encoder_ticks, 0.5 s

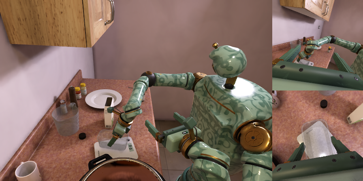R joints 98 9 -96 81 -145 103 57, 573 -27 109, 43 -13 -89, -27 -96 1, 87. L joints 41 44 4 129 -95 76 -35, 397 164 366, 32 -94 -7, -95 -32 -2, 110. Torso joints 385. Camera 569 606 737, -14 -86 -49, -99 13 5
3164,2152,958,2967,400,3216,2701,87,2510,2544,2089,3515,970,2916,1647,110,385

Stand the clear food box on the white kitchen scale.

3130,2121,917,2910,410,3145,2752,83,2508,2544,2089,3515,971,2916,1645,110,385
